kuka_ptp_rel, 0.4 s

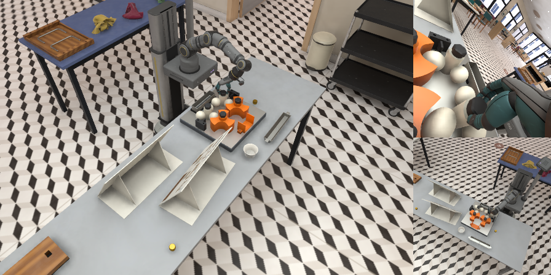R joints 3 45 -20 54 -16 104 125, 485 -186 136, 0 0 -100, -83 -56 0, 32, tips 14 17 105, 20 62 106, 5 62 105. Torso joints 471. Base. Camera 1272 -1363 1334, -40 52 -75, 79 62 1

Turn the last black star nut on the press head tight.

PTP_REL {A1 -0.09, A2 -0.30, A3 -0.03, A4 0.52, A5 -0.04, A6 -0.20, A7 0.06}
GRIP(37.1)
SET_thumb({thumb_x -0.3, thumb_y -15.3, thumb_z 2.7})
SET_index({index_x 1.2, index_y 10.2, index_z 1.3})
SET_middle({middle_x 0.1, middle_y 9.5, middle_z 2.0})
